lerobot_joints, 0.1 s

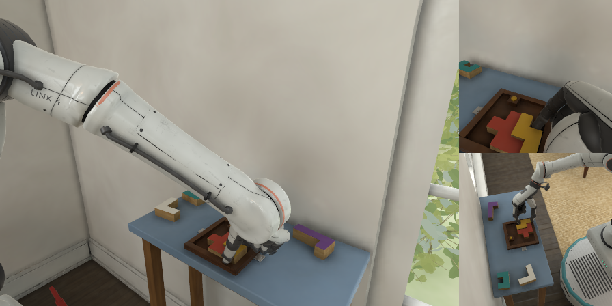R joints 52 16 114 41 64 -90, 511 -251 39, 7 45 -89, 99 -13 1, 32, tips 21 30 177, 21 104 178, 9 63 94, -14 59 84, -31 58 76. Torso joints 372. Camera -11 -526 485, 83 47 -32, 49 -87 -1
{"j1.pos": 52.2, "j2.pos": 16.0, "j3.pos": 113.8, "j4.pos": 41.3, "j5.pos": 63.8, "j6.pos": -90.5, "grip.pos": 23, "thumb_x.pos": 20.8, "thumb_y.pos": 30.1, "thumb_z.pos": 176.5, "index_x.pos": 21.2, "index_y.pos": 103.6, "index_z.pos": 177.5, "middle_x.pos": 8.9, "middle_y.pos": 62.8, "middle_z.pos": 94.4, "ring_x.pos": -14.4, "ring_y.pos": 59.1, "ring_z.pos": 84.2, "little_x.pos": -30.8, "little_y.pos": 57.7, "little_z.pos": 76.3, "t1.pos": 372.1}

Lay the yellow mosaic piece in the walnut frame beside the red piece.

{"j1.pos": 52.3, "j2.pos": 16.0, "j3.pos": 113.7, "j4.pos": 41.2, "j5.pos": 63.9, "j6.pos": -90.5, "grip.pos": 24, "thumb_x.pos": 20.9, "thumb_y.pos": 29.5, "thumb_z.pos": 176.3, "index_x.pos": 21.2, "index_y.pos": 105.6, "index_z.pos": 177.5, "middle_x.pos": 8.9, "middle_y.pos": 62.9, "middle_z.pos": 94.4, "ring_x.pos": -14.7, "ring_y.pos": 59.5, "ring_z.pos": 83.9, "little_x.pos": -30.2, "little_y.pos": 57.6, "little_z.pos": 76.2, "t1.pos": 372.1}
